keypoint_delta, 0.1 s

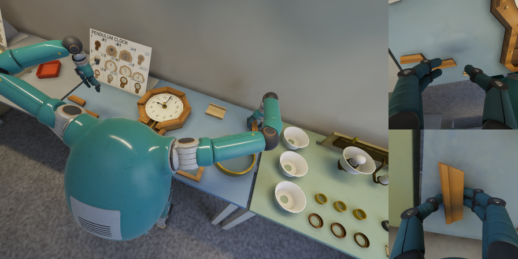R 437 888 657, 0 100 -1, -100 0 10, 35, tips 0 -27 146, 12 26 147, -12 25 147. L -479 703 731, 0 100 1, 80 0 -61, 43, tips 0 31 145, 12 -29 146, -12 -30 146. Base. Camera 907, 6 82 57, 100 -7 0

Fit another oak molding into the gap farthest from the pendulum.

R500499500483501502517501499t500516494i500488496m500488496 L500500500496500503504500497t500500500i500499500m500500500 B500500500
